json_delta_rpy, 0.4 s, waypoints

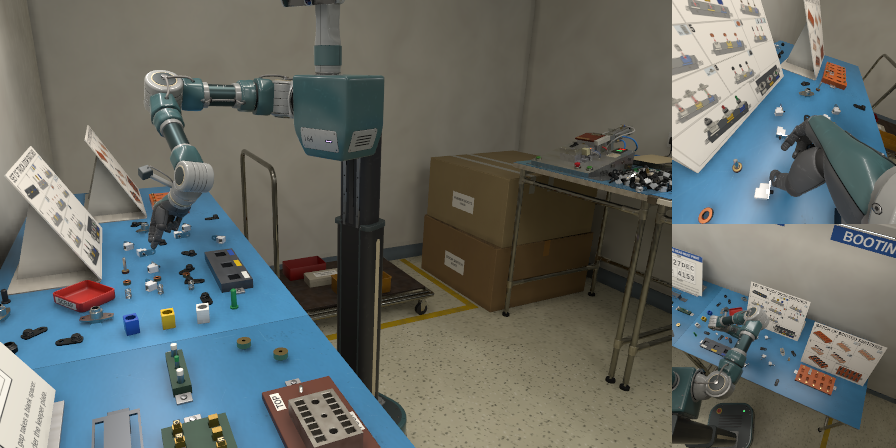R 518 -162 966, 38 -13 -91, -35 -94 -1, 20, tips 15 23 124, 15 72 125, 6 43 74, -10 40 66, -21 39 59. Base. Camera 1083 976 1389, -70 -64 -30, -68 73 1

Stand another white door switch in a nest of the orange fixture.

{"arm": {"position": {"x": 21.0, "y": 34.9, "z": -14.7}, "rotation": {"roll": -0.6, "pitch": -2.2, "yaw": 14.8}, "grip": 0.20, "thumb": {"thumb_x": 0.1, "thumb_y": -0.1, "thumb_z": 0.0}, "index": {"index_x": -0.2, "index_y": -1.0, "index_z": -0.1}, "middle": {"middle_x": -0.1, "middle_y": 0.1, "middle_z": 0.1}, "ring": {"ring_x": -0.1, "ring_y": 0.0, "ring_z": -0.2}, "little": {"little_x": 0.4, "little_y": 0.0, "little_z": 0.0}}, "base": {"forward": -0.1, "left": 0.2, "turn_left": 0.0}}
